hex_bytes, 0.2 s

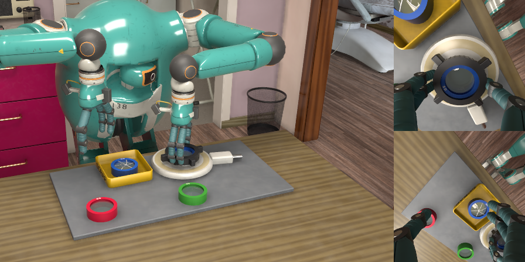R -231 581 1164, 0 100 1, 31 0 95, 102, tips 0 -60 146, 12 59 147, -12 59 147. L -18 663 1262, 0 100 0, 24 0 97, 83, tips 0 53 145, 12 -48 146, -12 -48 146. Base. Camera 719, 1 43 90, 100 -3 0

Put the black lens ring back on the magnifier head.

8008008008008008002F28008008008008008008008008008028047DB8008008007488008D182E80074F81F800751825800800800
